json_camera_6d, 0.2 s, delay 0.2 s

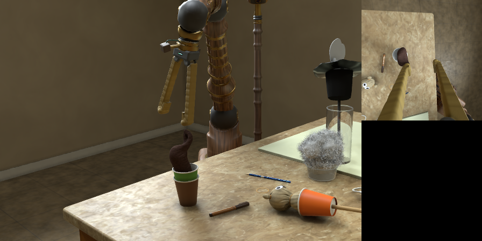R -17 -21 1613, -17 92 35, -70 -36 61, 86. Camera 669, -4 -96 -26
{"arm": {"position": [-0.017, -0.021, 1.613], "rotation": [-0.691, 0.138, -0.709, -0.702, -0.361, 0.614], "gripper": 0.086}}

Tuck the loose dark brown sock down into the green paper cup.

{"arm": {"position": [-0.010, -0.017, 1.603], "rotation": [-0.872, 0.071, -0.484, -0.473, -0.369, 0.800], "gripper": 0.052}}
